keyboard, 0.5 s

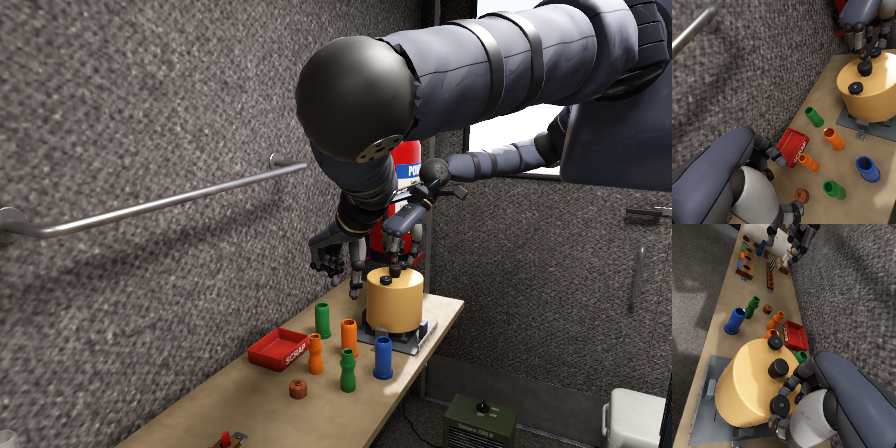R 150 393 1045, 0 100 0, -83 0 -55, 12, tips 14 28 124, 15 66 125, 6 44 73, -10 41 65, -21 39 59. L 8 328 770, 0 100 0, 52 0 -86, 29, tips 15 -17 124, 15 -77 125, 6 -44 74, -10 -40 66, -21 -39 60. Base. Camera 1305, 0 27 96, 100 2 0

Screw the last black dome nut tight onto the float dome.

R> r1 e51 x12 thumb 1 6 -2 index 1 -6 -2 middle 0 0 -4 ring 0 0 -4 little 1 1 -3
